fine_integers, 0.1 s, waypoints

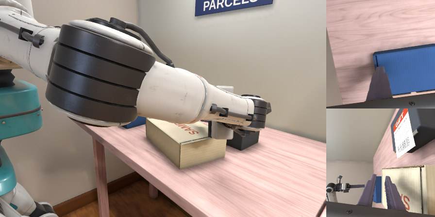R 511 -371 928, 54 79 -27, -20 -18 -96, 24. L 571 159 937, 0 0 -100, -4 -100 0, 0. Base. Camera -12 -722 1110, 68 68 -27, 71 -71 1
51074,-37073,92815,-17553,6069,-3742,2400,57069,15850,93731,31400,-704,61,0,0,0,0

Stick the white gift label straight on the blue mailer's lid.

53319,-47483,91785,-15457,7256,-4096,2400,57165,15798,93731,31401,-753,25,0,14,12,2
